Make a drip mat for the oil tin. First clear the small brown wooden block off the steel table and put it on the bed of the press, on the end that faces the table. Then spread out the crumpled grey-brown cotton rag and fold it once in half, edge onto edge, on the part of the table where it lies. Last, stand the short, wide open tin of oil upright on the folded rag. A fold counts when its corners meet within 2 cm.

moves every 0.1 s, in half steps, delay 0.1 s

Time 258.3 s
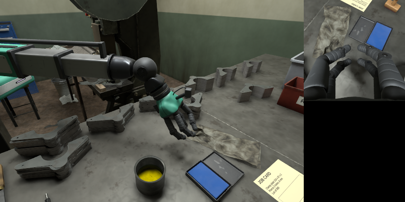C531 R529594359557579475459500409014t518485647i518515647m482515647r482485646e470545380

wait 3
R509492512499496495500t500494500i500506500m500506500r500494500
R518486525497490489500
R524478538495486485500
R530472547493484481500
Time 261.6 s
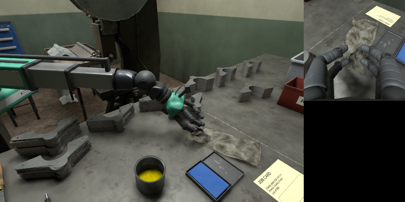C531 R541598376577561484479500402025t518479647i518521647m482521647r482479646e469560391

R500474500e500474500
R500464500e500464500
R500466500e500466500
R500480500e500480500
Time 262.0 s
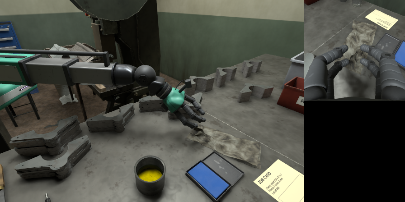C531 R541591376577561484479500402025t518479647i518521647m482521647r482479646e469554391

hold
hold
hold
hold
R503504502501506503500t500503500i500497500m500497500r500503500
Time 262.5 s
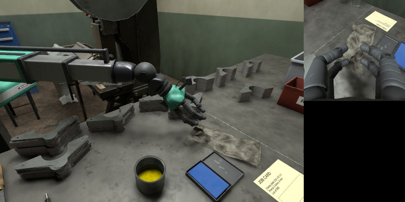C531 R541591376577561484479500402025t518479647i518521647m482521647r482479646e469553391

R505510503504514505500t500505498i500492497m500492497r500507498
R509514505506522509500t500502500i500498500m500497500r500502500
R509516505506528509500t500505498i500492498m500493498r500507498
R510514506504530509500t500498501i500502501m500502501r500498501
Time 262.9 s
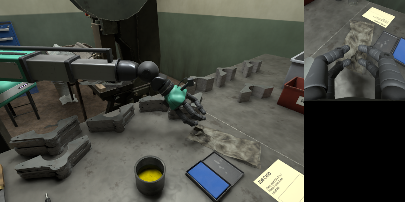C531 R543593377572566476467502406017t518483646i518516646m482516646r482483646e475553396

R510512504502530508500t500499501r500498501
R510510506503532507500
R511508505504532505500
R513506506502532504500
